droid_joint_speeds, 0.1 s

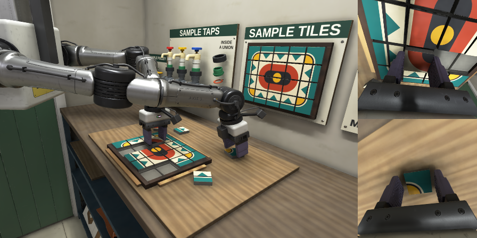R joints 82 11 -92 29 90 -66 -3, 772 -196 39, 26 9 -96, 34 -94 0, 60. L joints 90 -7 -104 73 95 -76 23, 501 -143 48, 0 0 -100, -82 -57 0, 47. Torso joints 243. Base. Camera 556 -833 352, 4 95 -32, 100 -3 2

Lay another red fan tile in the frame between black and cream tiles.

[-0.01, 0.00, 0.00, -0.01, 0.00, 0.01, -0.01, 0.59, -0.01, 0.00, -0.01, 0.00, -0.01, 0.01, 0.00, 0.34, 0.000, 0.000, 0.000, 0.00]
